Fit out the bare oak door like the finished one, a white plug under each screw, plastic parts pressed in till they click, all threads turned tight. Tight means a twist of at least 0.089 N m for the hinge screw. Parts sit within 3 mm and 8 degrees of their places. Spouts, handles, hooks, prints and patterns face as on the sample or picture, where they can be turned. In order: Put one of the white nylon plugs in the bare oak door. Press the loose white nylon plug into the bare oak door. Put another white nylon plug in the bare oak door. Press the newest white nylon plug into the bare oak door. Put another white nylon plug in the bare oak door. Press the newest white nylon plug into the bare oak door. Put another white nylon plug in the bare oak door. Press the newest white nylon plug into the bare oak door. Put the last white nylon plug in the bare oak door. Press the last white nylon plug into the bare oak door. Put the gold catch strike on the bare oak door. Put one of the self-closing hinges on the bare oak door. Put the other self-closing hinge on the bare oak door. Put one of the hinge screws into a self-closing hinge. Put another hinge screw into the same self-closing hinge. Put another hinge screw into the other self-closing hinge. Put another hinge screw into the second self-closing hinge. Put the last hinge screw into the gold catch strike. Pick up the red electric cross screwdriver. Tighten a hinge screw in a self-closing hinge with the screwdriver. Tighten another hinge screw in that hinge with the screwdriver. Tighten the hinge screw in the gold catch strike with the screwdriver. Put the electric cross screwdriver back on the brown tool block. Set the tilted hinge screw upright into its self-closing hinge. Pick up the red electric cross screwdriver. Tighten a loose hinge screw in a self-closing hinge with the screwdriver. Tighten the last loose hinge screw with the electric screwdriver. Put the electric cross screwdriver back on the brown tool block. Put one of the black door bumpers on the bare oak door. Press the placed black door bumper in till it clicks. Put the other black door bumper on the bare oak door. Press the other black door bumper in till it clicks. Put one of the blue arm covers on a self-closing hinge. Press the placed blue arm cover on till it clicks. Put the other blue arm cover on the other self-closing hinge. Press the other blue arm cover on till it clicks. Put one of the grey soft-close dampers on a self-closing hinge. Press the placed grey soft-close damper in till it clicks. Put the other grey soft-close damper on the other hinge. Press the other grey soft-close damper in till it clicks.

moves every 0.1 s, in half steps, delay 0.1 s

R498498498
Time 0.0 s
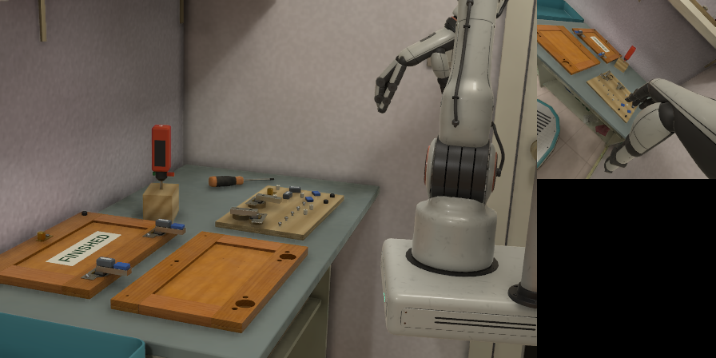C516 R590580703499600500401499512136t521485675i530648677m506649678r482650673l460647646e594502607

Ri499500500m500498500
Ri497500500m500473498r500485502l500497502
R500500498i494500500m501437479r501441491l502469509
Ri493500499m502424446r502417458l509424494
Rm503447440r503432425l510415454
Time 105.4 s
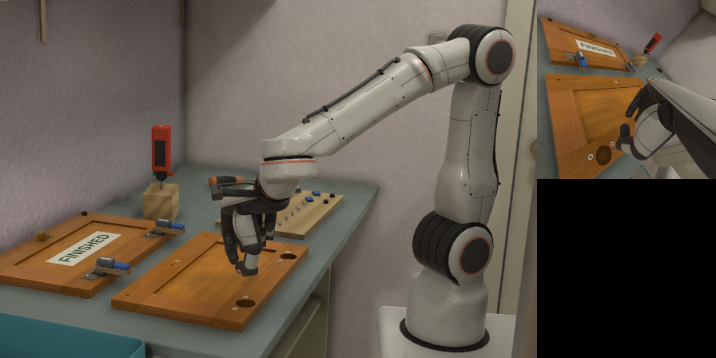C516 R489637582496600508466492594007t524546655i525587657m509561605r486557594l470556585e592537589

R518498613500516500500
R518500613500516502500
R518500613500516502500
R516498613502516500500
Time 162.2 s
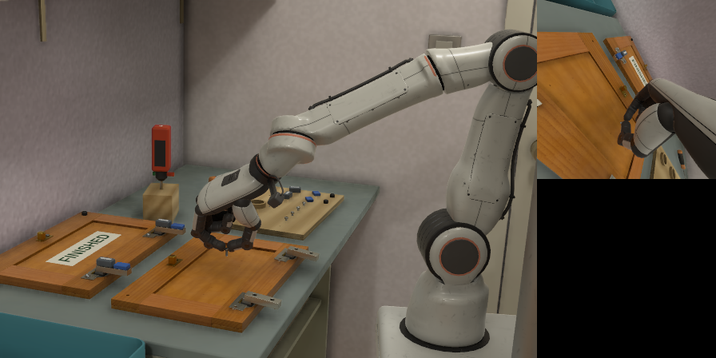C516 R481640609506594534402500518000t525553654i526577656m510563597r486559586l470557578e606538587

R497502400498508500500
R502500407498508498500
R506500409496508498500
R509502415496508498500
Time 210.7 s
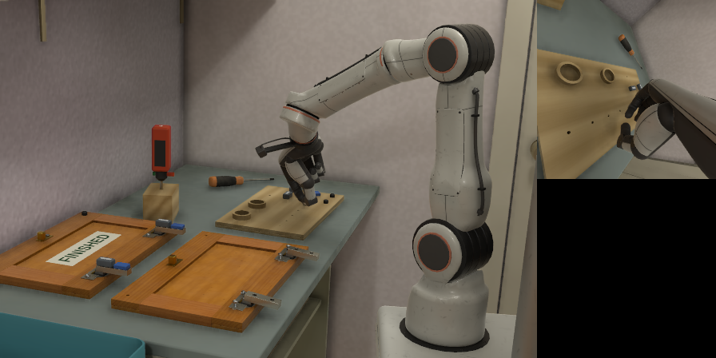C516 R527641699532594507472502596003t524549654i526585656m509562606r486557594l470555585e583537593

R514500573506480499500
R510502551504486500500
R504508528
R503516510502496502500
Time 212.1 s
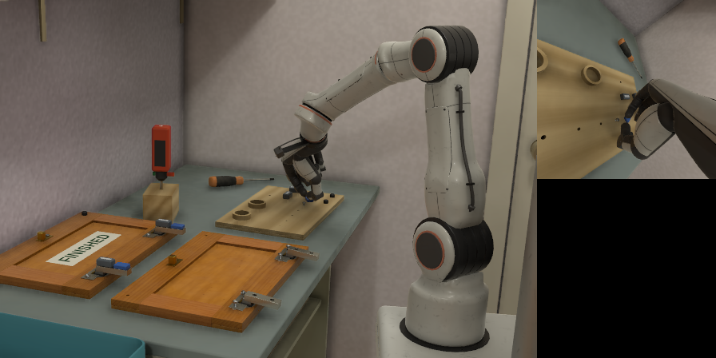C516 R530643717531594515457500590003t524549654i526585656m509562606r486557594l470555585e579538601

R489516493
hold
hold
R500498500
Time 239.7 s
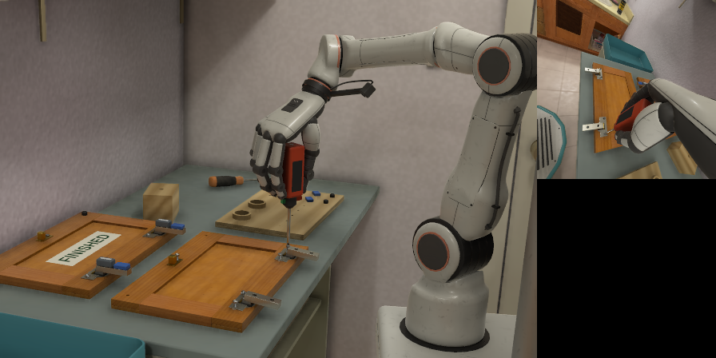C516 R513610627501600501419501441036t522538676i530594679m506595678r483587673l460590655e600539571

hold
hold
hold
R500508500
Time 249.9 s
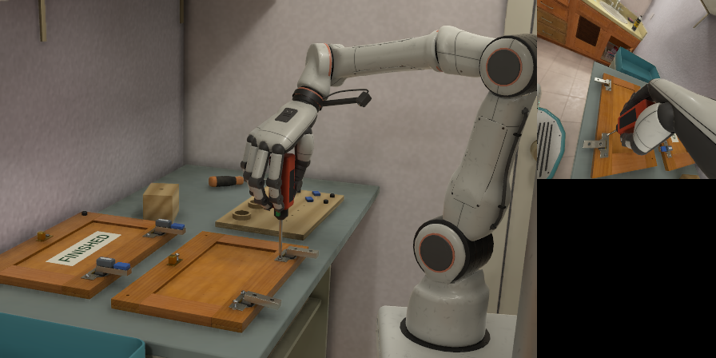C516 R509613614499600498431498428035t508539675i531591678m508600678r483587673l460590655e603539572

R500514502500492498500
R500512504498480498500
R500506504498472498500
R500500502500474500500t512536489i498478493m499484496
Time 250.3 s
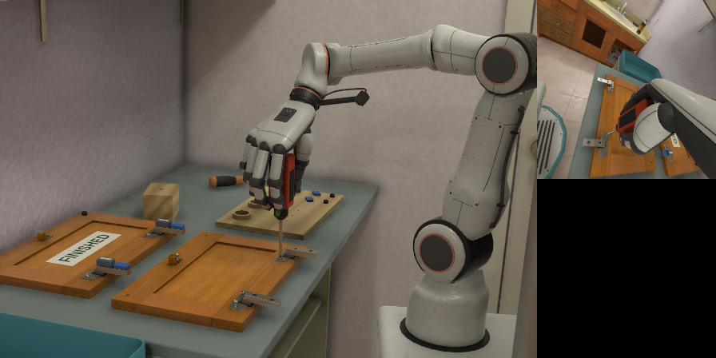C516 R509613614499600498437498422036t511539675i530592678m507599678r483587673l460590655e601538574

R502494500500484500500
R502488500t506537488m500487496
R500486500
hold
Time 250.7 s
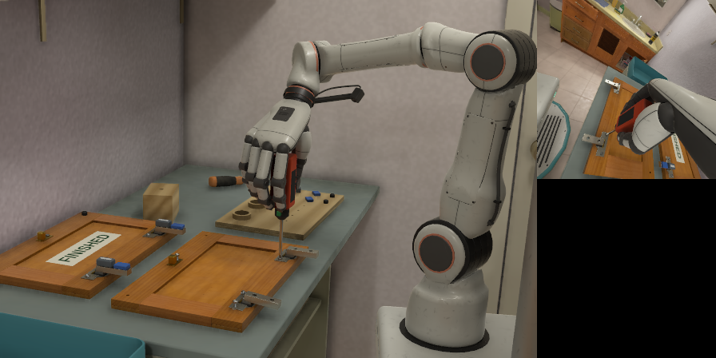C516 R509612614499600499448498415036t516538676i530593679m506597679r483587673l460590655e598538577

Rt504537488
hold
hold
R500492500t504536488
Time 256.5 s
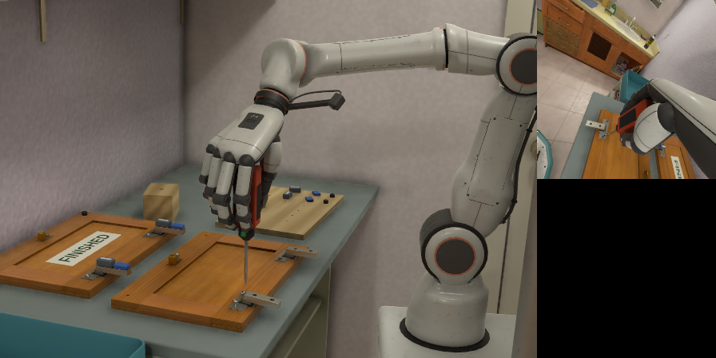C516 R493608568498600498444497418035t508539675i530591678m507599679r483587673l460590655e610539583

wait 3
R502502500
R502508500498500502500
R502510500
R502506502
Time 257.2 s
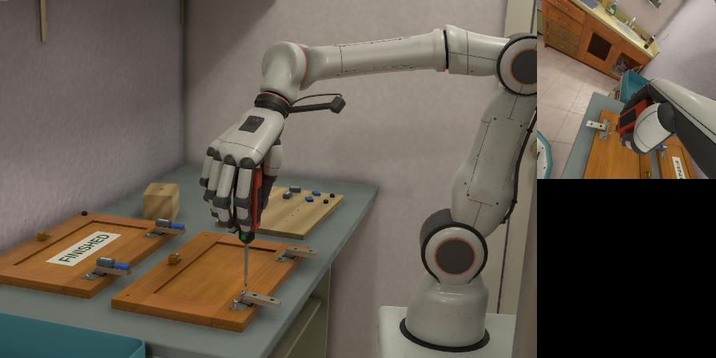C516 R493609568497600497444496418035t508539675i530591678m507599679r483587673l460590655e610540583

R502506502
R500506500
R500504500
hold
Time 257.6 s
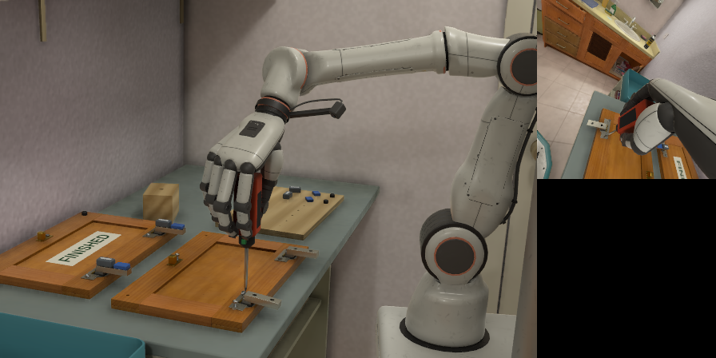C516 R494611568497600497444496418035t508539675i530591678m507599679r483587673l460590655e610540583

hold
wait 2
R500498502
R500500502
hold
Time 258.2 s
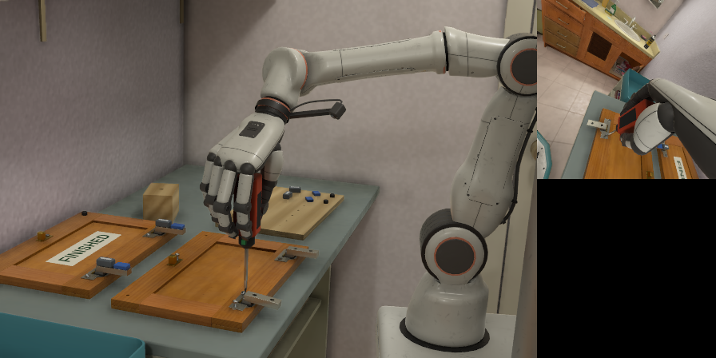C516 R494611568497600497444496418035t508539675i530591678m507599679r483587673l460590655e610540583

hold
hold
Rt505534489m500483494
hold
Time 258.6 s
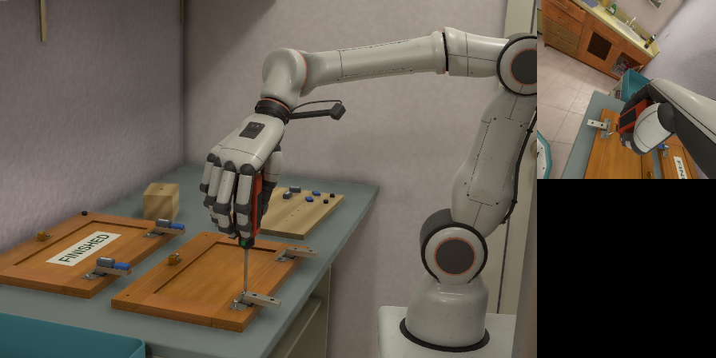C516 R494612568497600497444496418035t508539675i530591678m507599679r483587673l460590655e610540583

R502496500
hold
hold
hold
R500490500
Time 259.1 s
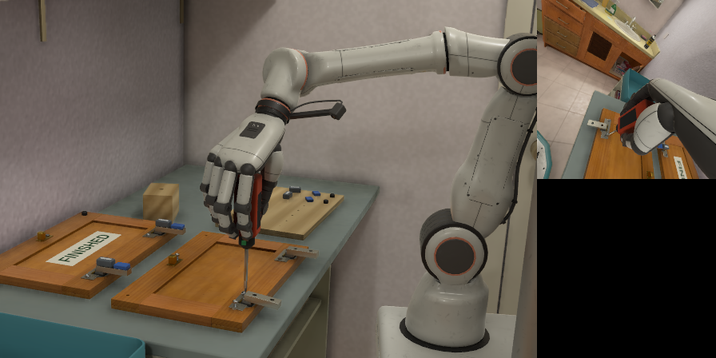C516 R494612568497600497444496418035t507539674i530591678m507599679r483587673l460590655e611540583

R500480500
R502478502
R502480502
hold
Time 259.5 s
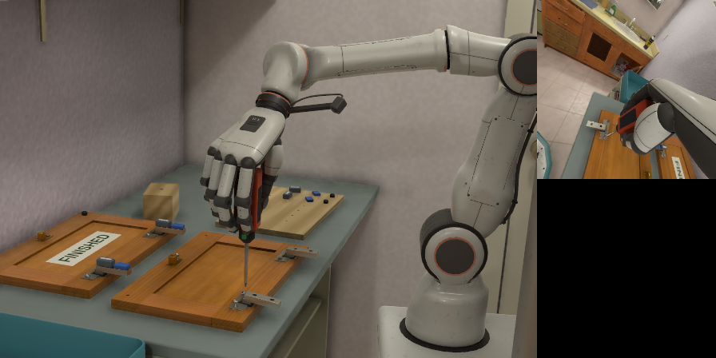C516 R494609568497600497444496418035t507539674i530591678m507599679r483587673l460590655e611540583

hold
hold
R502500498
R503504492
R505508490t507534490
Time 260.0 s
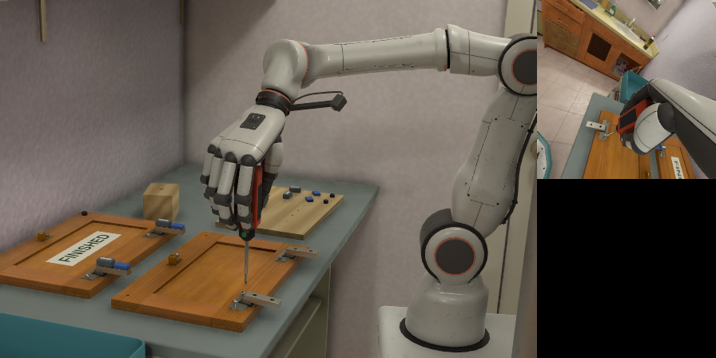C516 R494608568497600497444496418035t507539674i530591678m507599679r483587673l460590655e611540583

R507510489498500500500
R505512492
R502510496
R500504500
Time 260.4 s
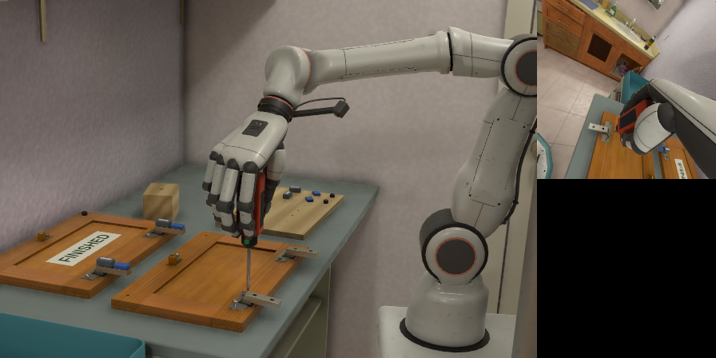C516 R495611565497600497444496418035t507538675i530590678m507599679r483587673l460590655e612540583

hold
hold
R500500502
hold
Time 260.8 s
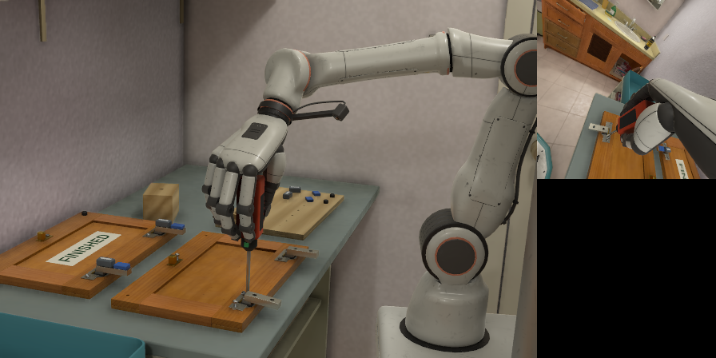C516 R495612565497600496444496418035t507538675i530590678m507599679r483587673l460590655e612540583

R500500502
R498498504
R497498506t508535489
R495498506
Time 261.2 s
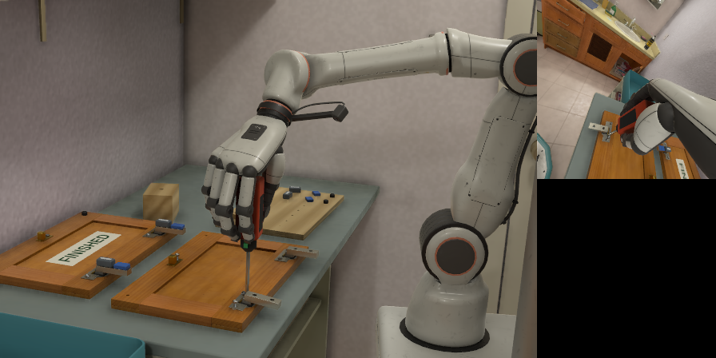C516 R495612566497600496444496418035t507538675i530590678m507599679r483587673l460590655e612540583

R495496506
R495496508
R497496510
R497496510
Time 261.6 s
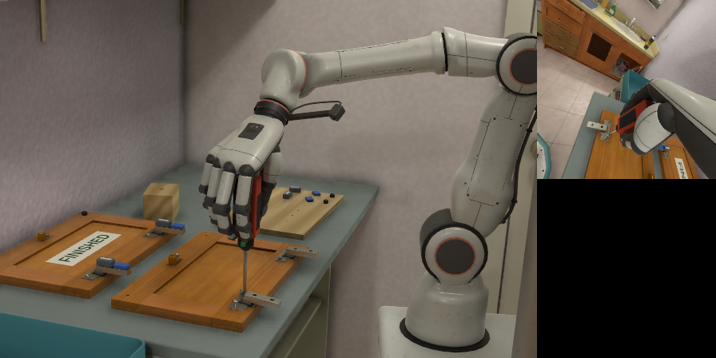C516 R493612567497600496444496418035t507538675i530590678m507599679r483587673l460590655e610539583

R497496510
R497498510
R499498510
R501496510
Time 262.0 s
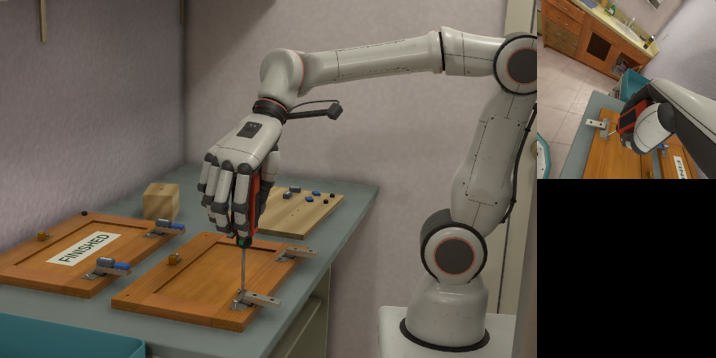C516 R492612569497600496444495418035t507538675i530590678m507599679r483587673l460590655e609539583

R501496510
R501498508
Rt509535489
R502498502
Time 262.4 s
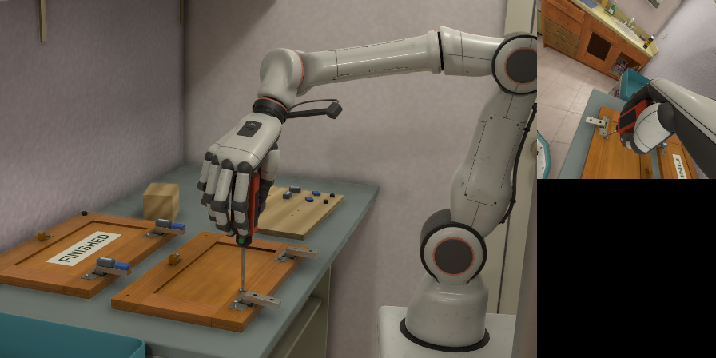C516 R492612571497600496443495418035t508538675i530590678m507599679r483587673l460590655e608539582

hold
hold
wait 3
R496500504
R495502508
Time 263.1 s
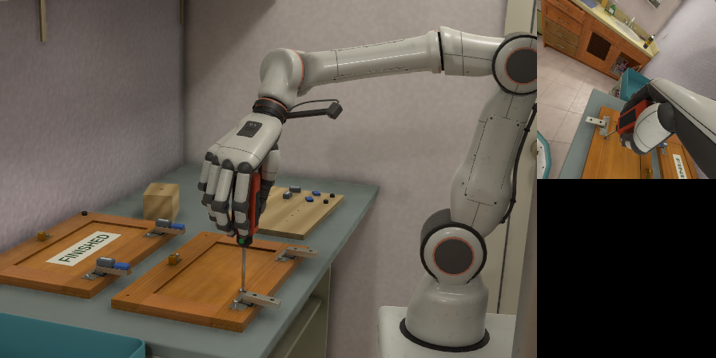C516 R492612571497600496444496418035t508538675i530590678m507599679r483587673l460590655e608539582

R497504508
R499502508
R501500508
R503498508
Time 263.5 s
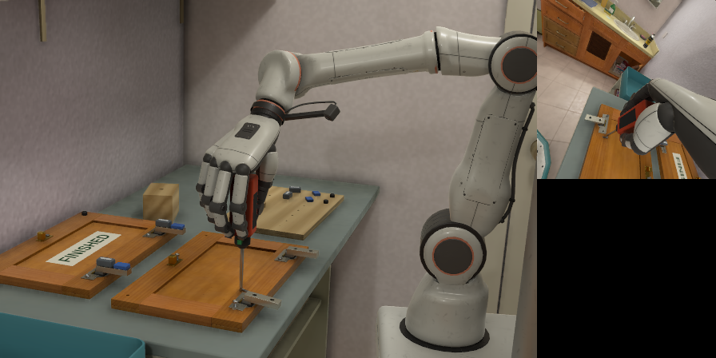C516 R492613572497600496444496418035t508538675i530590678m507599679r483587673l460590655e607539582

R505498508
R505498510
R505498510
R505498510
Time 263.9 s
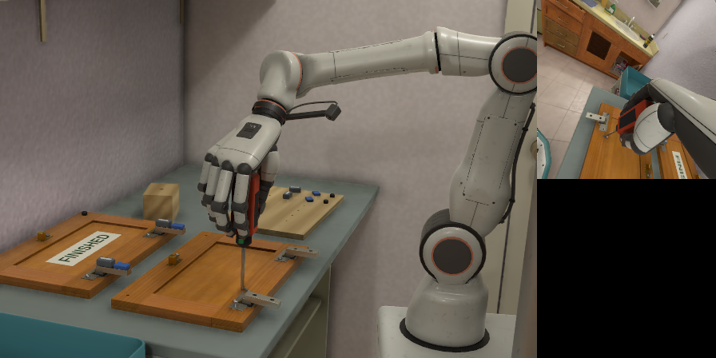C516 R492613574497600496444495418035t508538675i530590678m507599679r483587673l460590655e607539582

R507498507
R506496505
hold
R498492500
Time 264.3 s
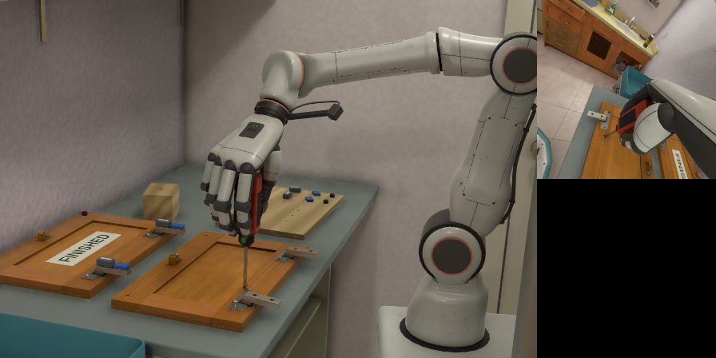C516 R493613575497600496444495418035t508538675i530590678m507599679r483587673l460590655e608539581

R498486498
R498482498
R500486498
R500494500
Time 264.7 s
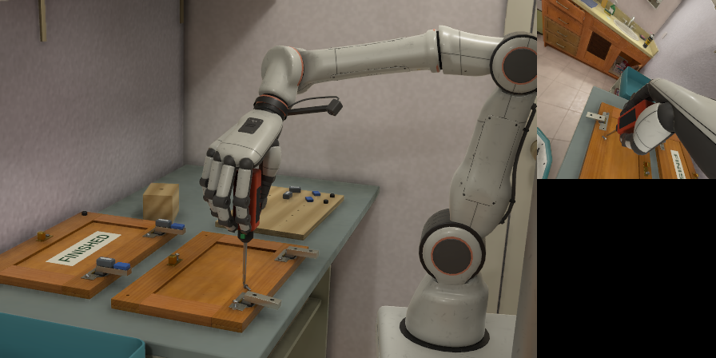C516 R493611575497600497444496418035t508538675i530590678m507599679r483587673l460590655e608539581

hold
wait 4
R500484502
R498474504500504500500
R485476515500510500500
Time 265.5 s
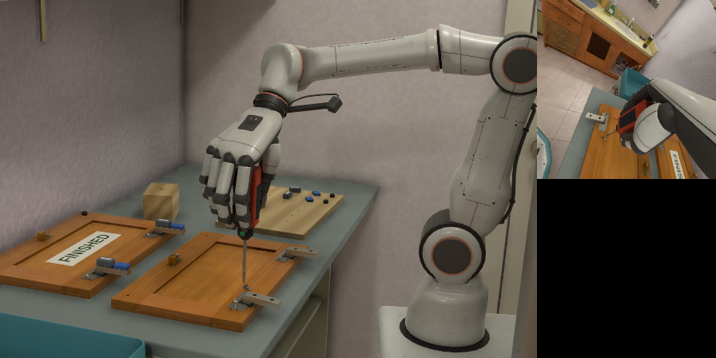C516 R493609575497600496443495418035t508538675i530590678m507599679r483587673l460590655e608539581

R470486531500520500500
R450492550500532500500
R435496566502542500500
R424498575502550500500t507535489i499481493
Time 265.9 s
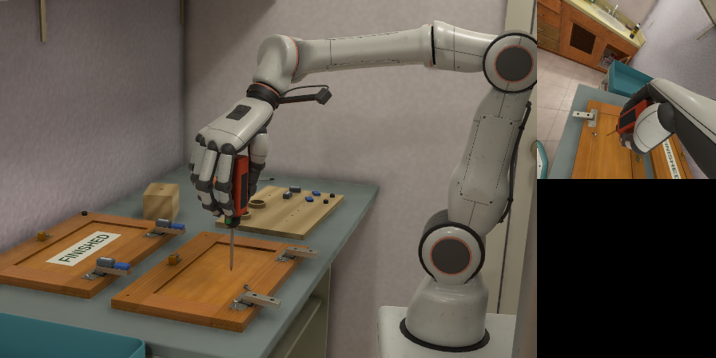C516 R485607583498600497429496430035t509538675i530590678m507599679r483587673l461590655e605538581

R422498577500552502500
R422498577502552504500
R424496577502550504500
R433496564502544504500
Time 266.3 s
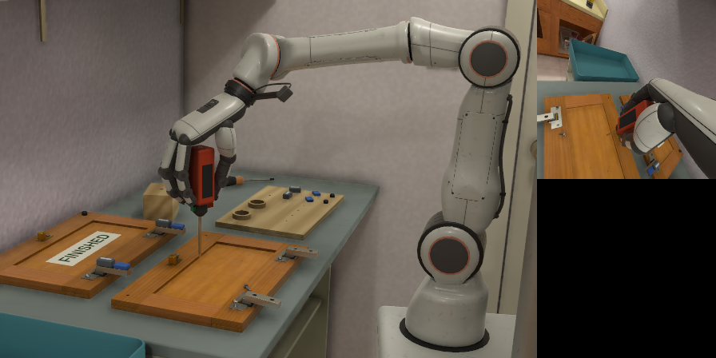C516 R468607599498600498408497461035t508538675i531590678m507599679r483587673l460590655e595537584

R446496555502536504500
R467500533502522504500
R485502515504512504500
R496502504
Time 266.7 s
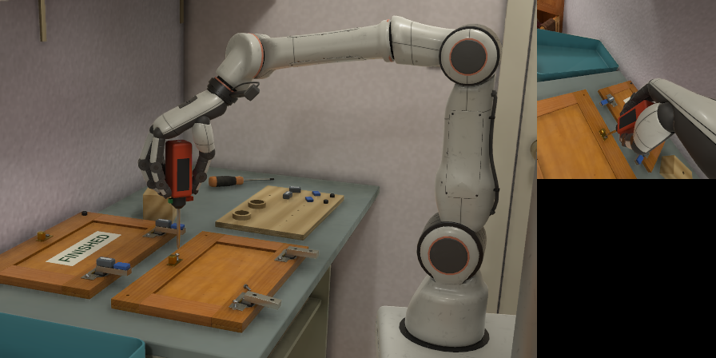C516 R457607609497600498402497483035t508538675i531590678m507599679r483587673l460590655e588537587

hold
R502498500
hold
hold
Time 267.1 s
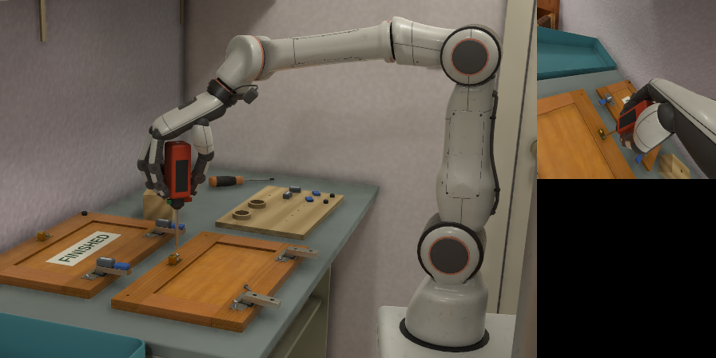C516 R457608609496600499401496484035t508538675i531590678m507599679r483587673l460590655e588537587

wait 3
R502502500
R500506498502500500500
R500508498
R502506500
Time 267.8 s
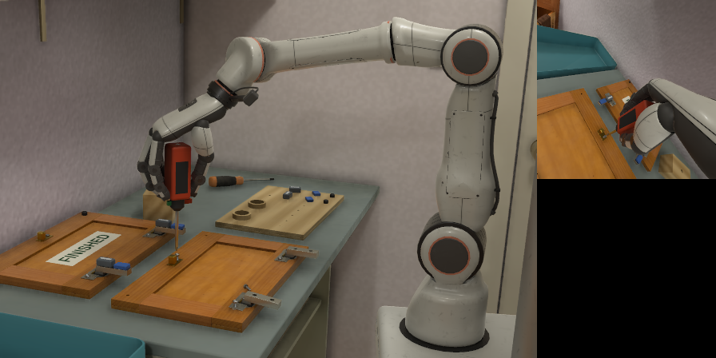C516 R457608609496600500401496484035t508538675i531590678m507599679r483587673l460590655e588537587

R502506502
R502504502500500500500
R502502500
hold
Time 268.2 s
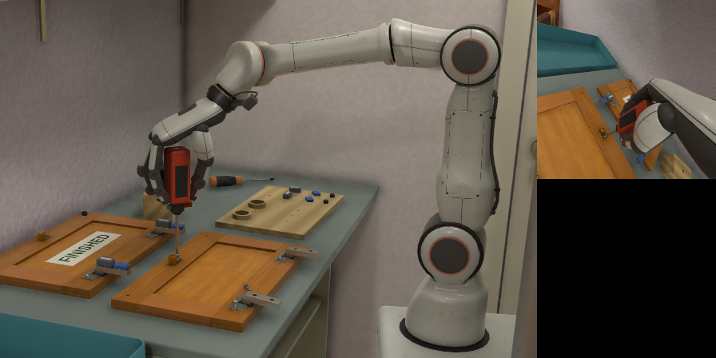C516 R457611609496600500401497484035t508538675i531590678m507599679r483587673l460590655e588537587

R500500500
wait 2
R502506500
R500512500
R500516500
R502518500
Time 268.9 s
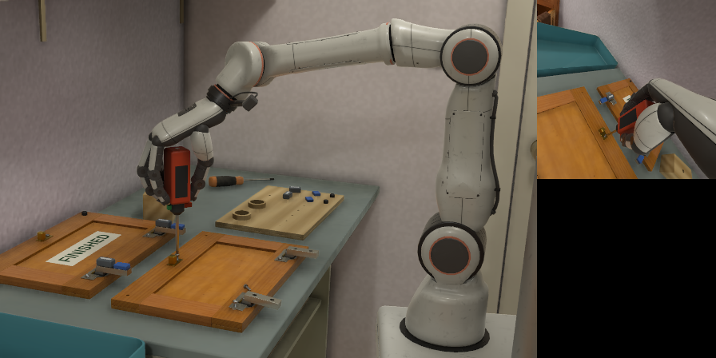C516 R457611609496600501401496484035t507538675i531590678m507599679r483587673l460590655e588537587

R502520500
R502522500
hold
R502522500t517536489i498481494m499484495
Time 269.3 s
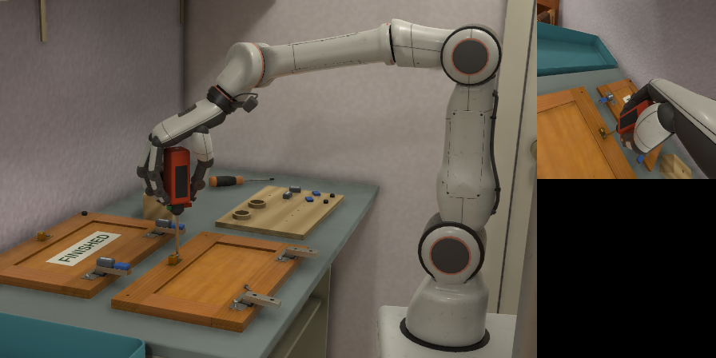C516 R457611609496600501401496484035t506538674i531590678m508599679r483587673l460590655e588537587

R500522500
R500522500
R502524500
hold
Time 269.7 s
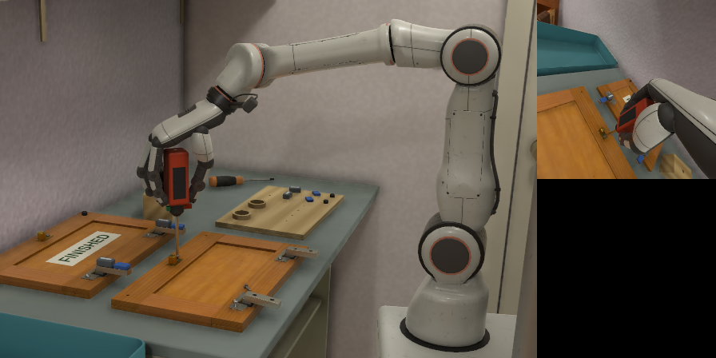C516 R457611609496600501401496484036t513539675i530593679m507598679r483587673l460590655e588537587

hold
hold
R500522500
R500522500
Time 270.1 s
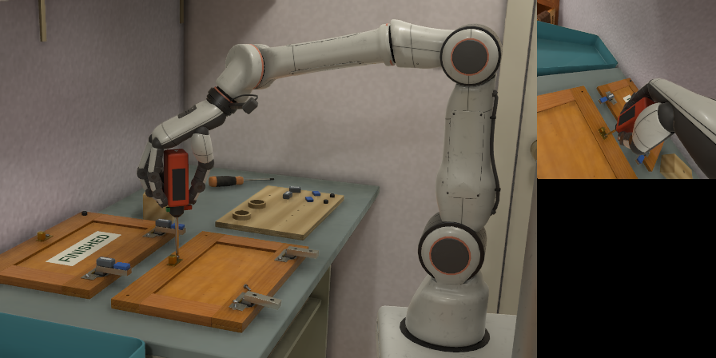C516 R457612609496600501401496484036t515539675i530593679m506598679r483587673l460590655e588537587

R502522500
hold
R502522500
hold
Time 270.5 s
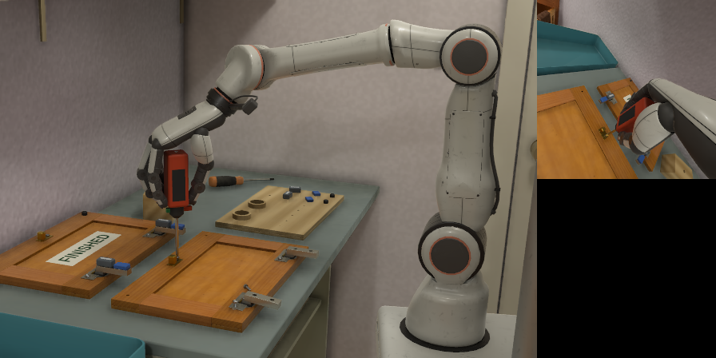C516 R457612609496600501401496484036t515539675i530593679m506598679r483587673l460590655e588537587

R502522500
hold
R502522500
R500522500
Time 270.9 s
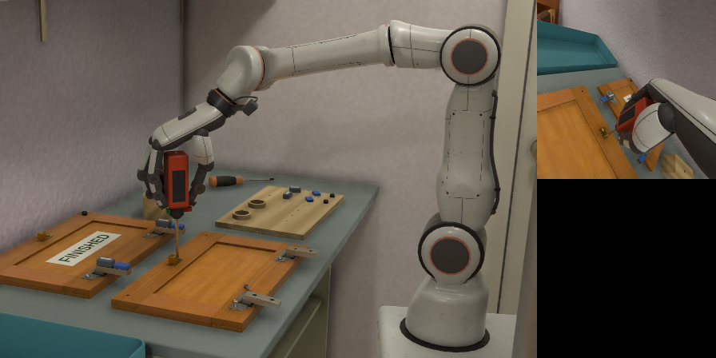C516 R457613609496600501401496484036t515539675i530593679m506598679r483587673l460590655e588537587

hold
hold
R502520498
hold
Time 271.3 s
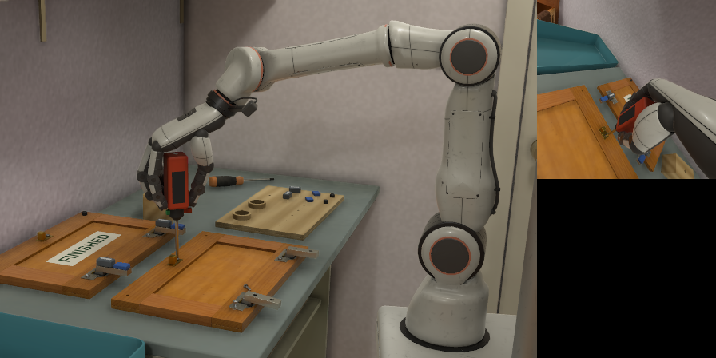C516 R457613609496600501401496483036t513539675i530593679m507599679r483587673l460590655e587537587

Rt516535489
Rt521536490i499481494m498482495
R502518504500502498500
R502516504500492498500
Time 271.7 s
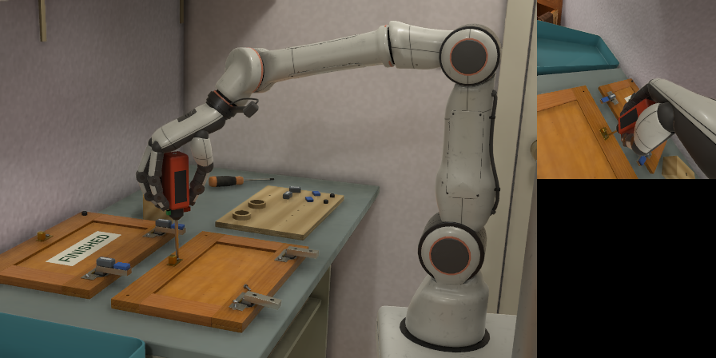C516 R457613609496600501402496482035t506539674i530590678m508600679r483587673l460590655e587537587

R502514504498480498500t517535490i498480493m499483495
R504510504498476498500
R504504502500476498500
R504498502500486498500t511536489
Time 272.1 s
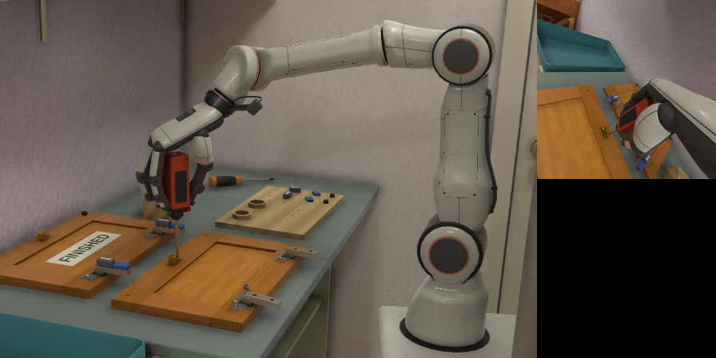C516 R457613609496600500405496468036t511538675i530592678m506599679r483587673l460590655e584537588

R502492500498496500500
Rt507537489m500487496
R502492500
Rt506537488
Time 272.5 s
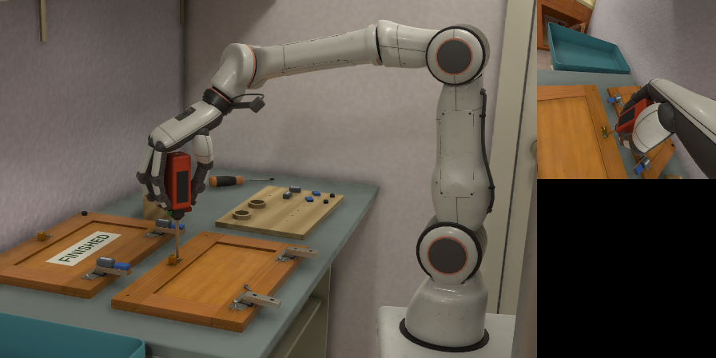C516 R457613609497600500408497462036t514538675i530592678m506598679r483587673l460590655e583537589

hold
Rt505536488
hold
R502494500
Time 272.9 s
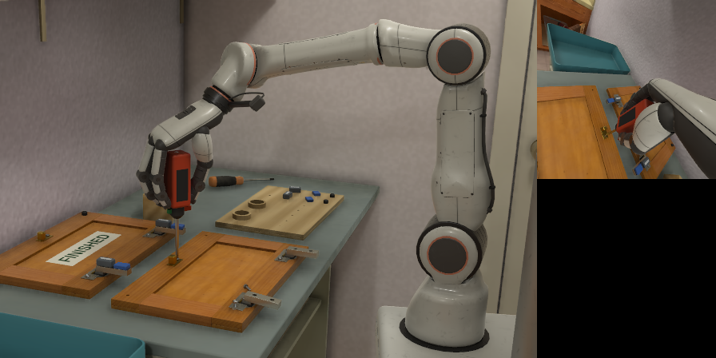C516 R457612609496600500407497462036t512538675i530592678m506598679r483587673l460590655e583537589

R502488500
R500482502t505536488
R500478504
R504478518500506500500t504536488
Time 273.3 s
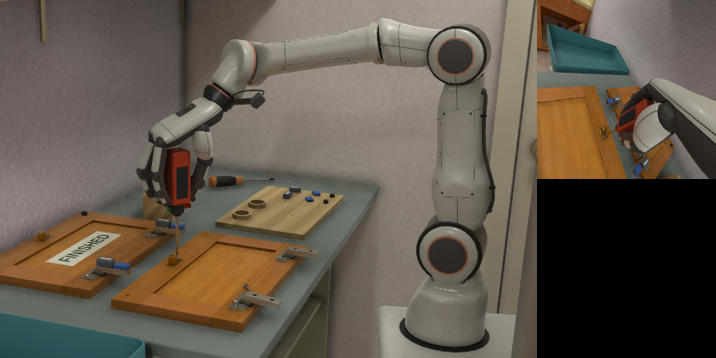C516 R457610609496600500407497462036t511538675i530592678m506599679r483587673l460590655e583537589

R508482542500512500500
R512484567500520500500
R514484591500528500500t505535489m501485495
R515482605500532500500
